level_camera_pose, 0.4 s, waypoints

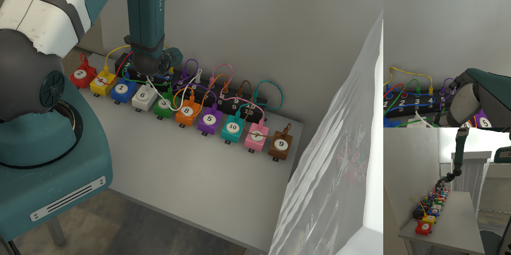R -21 752 902, -25 86 45, 80 -7 59, 32, tips 15 14 124, 15 79 125, 6 43 74. Base. Camera 1653, 7 75 66, 100 -9 0
R495688476475586545580493559032t500500500i500500500m500500500 B500500500

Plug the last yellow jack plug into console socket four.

R475692463482597519552493585033
